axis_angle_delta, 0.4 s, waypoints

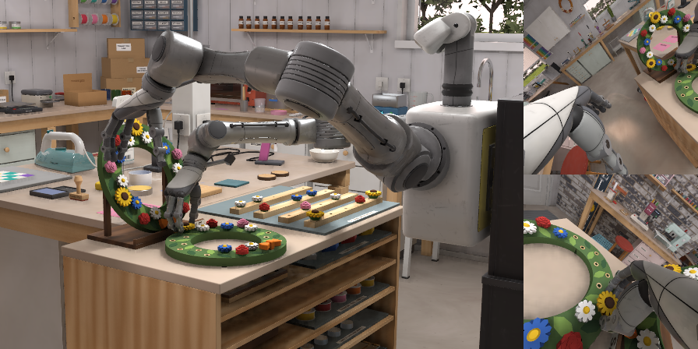R 718 112 904, 0 0 -100, -1 100 0, 43, tips 14 21 134, 26 80 135, 7 80 135, -11 47 60. L 524 498 1151, 0 0 -100, -100 0 0, 104, tips 9 10 133, 25 -112 135, 6 -113 135, -11 -113 131. Base. Camera -546 1704 1421, 53 -82 -19, -84 -54 1

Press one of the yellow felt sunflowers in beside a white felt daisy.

right position: 0.0 -0.8 3.3; rotation: -0.05 -0.08 -1.00 1.0; thumb: 0.0 0.0 0.0; index: 0.0 0.0 0.0; middle: 0.0 0.0 0.0; ring: 0.1 -0.3 1.1
left position: 0.0 0.0 0.0
base: 0.0 0.0 0.0
